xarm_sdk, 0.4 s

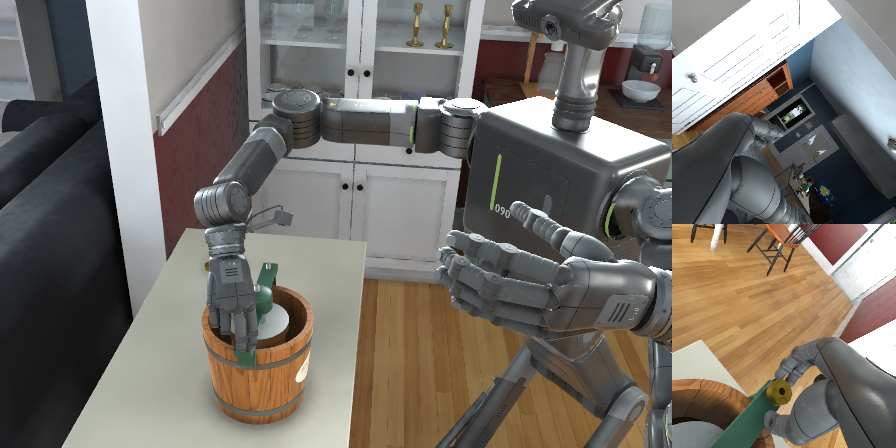R 529 -165 242, 0 0 -100, 33 94 0, 37, tips 15 21 124, 24 73 125, 6 72 125, -10 40 66, -21 39 60. L 504 302 680, 25 -96 16, -96 -27 -11, 96, tips 15 12 123, 21 -106 124, 4 -106 125, -13 -107 122, -28 -104 102. Base. Camera 898 631 964, -49 -71 -50, -83 55 4
right.set_servo_cartesian([528.6, -165.2, 242.2, -179.9, -0.2, 160.7])
right.set_gripper_position(327)
right.move_thumb(15.1, 20.7, 124.4)
right.move_index(23.9, 72.8, 125.5)
right.move_middle(6.3, 72.4, 124.8)
right.move_ring(-9.7, 40.4, 66.1)
right.move_little(-21.5, 38.9, 59.7)
left.set_servo_cartesian([504.1, 301.6, 679.6, -34.0, -78.9, 139.1])
left.set_gripper_position(850)
left.move_thumb(15.0, 12.0, 123.1)
left.move_index(21.1, -105.6, 124.2)
left.move_middle(4.0, -106.2, 125.3)
left.move_ring(-12.6, -106.9, 121.5)
left.move_little(-28.1, -104.4, 102.2)
base.move(0.0, 0.0, 0.0)

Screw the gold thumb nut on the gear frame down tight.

right.set_servo_cartesian([529.3, -163.6, 241.8, -180.1, 0.1, 207.3])
right.set_gripper_position(325)
right.move_index(23.9, 72.9, 125.4)
right.move_middle(6.3, 72.4, 124.7)
right.move_ring(-9.8, 40.5, 65.3)
right.move_little(-20.9, 39.0, 59.1)
left.set_servo_cartesian([504.4, 302.4, 679.0, -34.1, -78.9, 139.2])
